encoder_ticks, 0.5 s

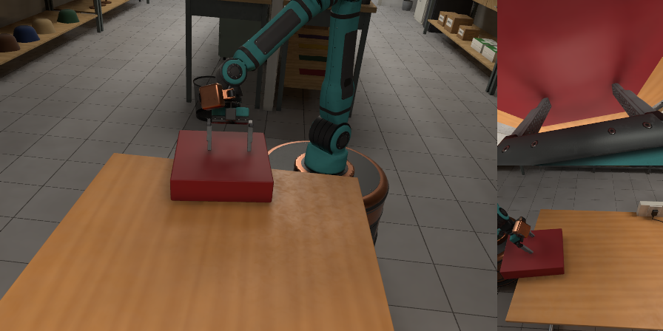R joints 46 0 123 37 45 -78, 547 -363 87, 51 8 -86, -15 99 0, 110. Camera 1724 -234 709, -87 -5 -50, -9 99 6
2568,2045,3442,2468,2555,1158,110

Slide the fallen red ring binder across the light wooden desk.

2587,2034,3431,2486,2609,1188,110
